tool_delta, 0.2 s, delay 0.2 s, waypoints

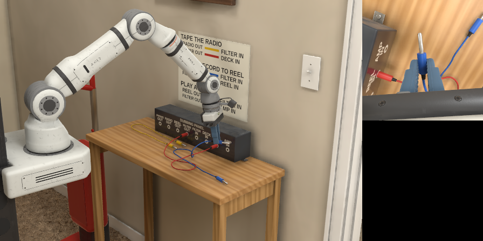R 139 768 1947, 16 98 -6, -35 0 -94, 12. Camera 879, 0 33 94, 100 0 0

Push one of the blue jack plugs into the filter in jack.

R456464492507500464488
